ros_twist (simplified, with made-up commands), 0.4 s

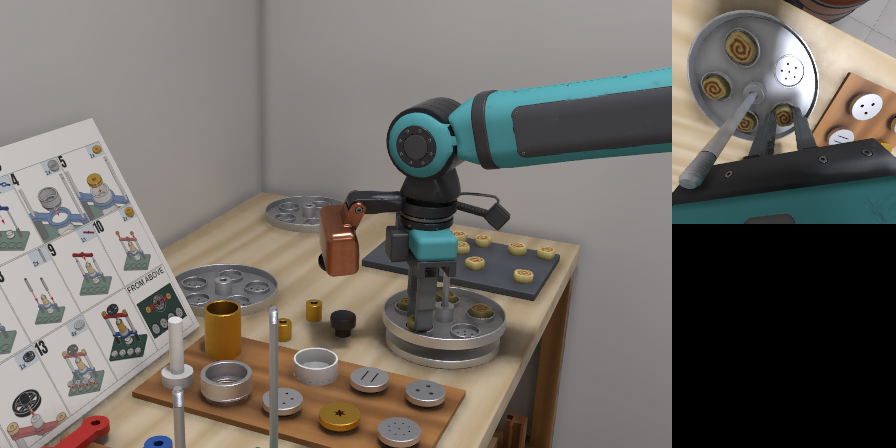R 553 -245 55, 0 0 -100, -22 98 0, 24. Camera 623 743 536, 3 -94 -35, -100 -4 2

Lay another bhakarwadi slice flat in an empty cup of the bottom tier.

twist: {linear: {x: -0.001, y: 0.001, z: -0.002}, angular: {x: 0.00, y: 0.01, z: 0.01}}
gripper: {position: 0.029}
